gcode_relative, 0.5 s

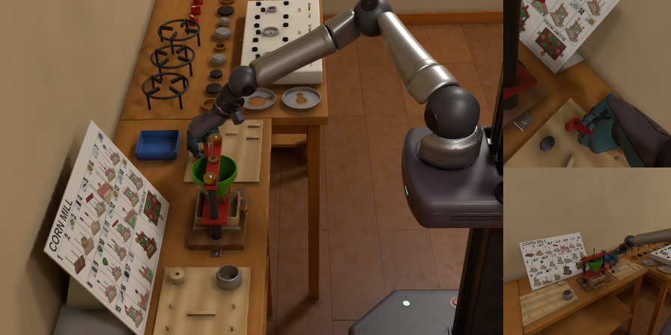R 637 -182 38, 0 0 -100, 99 16 0, 11, tips 16 32 126, 21 58 127, 3 58 126, -10 40 66, -22 39 60. Base. Camera 390 1398 1279, 6 -78 -63, -100 -4 -5

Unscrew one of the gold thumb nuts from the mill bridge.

G91 G1 X0.4 Y0.9 Z49.3 A0.0 B0.0 C0.0 S41.3
M100 (thumb) -0.1 -13.6 -1.0
M100 (index) 2.2 16.3 -1.1
M100 (middle) 1.8 18.1 -0.5
